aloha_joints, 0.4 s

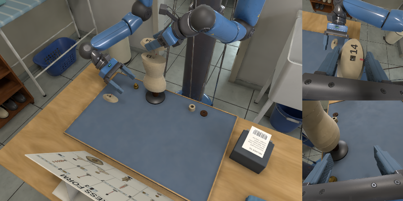R joints 22 3 82 53 -105 74, 422 -165 129, 0 83 -55, 100 0 -1, 89. L joints -20 -5 131 49 -99 131, 348 -58 338, 0 -79 -61, -100 0 0, 56. Torso joints 835. Base. Camera 930 278 821, -53 -33 -78, -48 88 -5
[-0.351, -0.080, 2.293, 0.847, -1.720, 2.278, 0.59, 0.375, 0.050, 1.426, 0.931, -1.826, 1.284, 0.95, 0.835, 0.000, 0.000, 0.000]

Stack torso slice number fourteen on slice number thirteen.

[-0.360, -0.087, 2.281, 0.840, -1.702, 2.268, 0.51, 0.375, 0.050, 1.427, 0.931, -1.826, 1.284, 0.95, 0.835, 0.000, 0.000, 0.000]
